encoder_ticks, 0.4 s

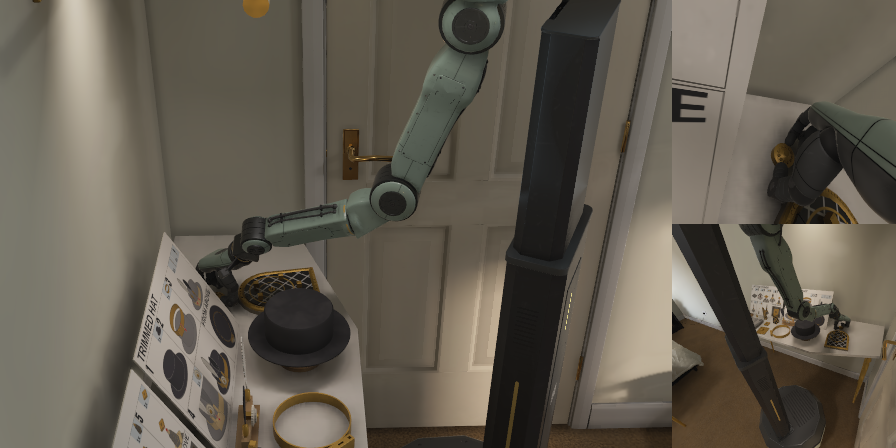R joints -13 13 58 -28 -39 45, 631 88 2, 2 0 -100, 97 -26 2, 19, tips 23 29 128, 23 82 130, 8 52 85, -13 49 75. Torso joints 832. Base. Camera -351 1535 1307, 35 -77 -53, -91 -42 0
1895,2191,2707,1734,1602,2564,19,23,29,128,23,82,130,8,52,85,-13,49,75,832,0,0,2048

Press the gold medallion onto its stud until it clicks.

1882,2137,2859,1725,1471,2617,3,22,33,127,23,77,129,8,52,86,-13,49,75,832,0,0,2048
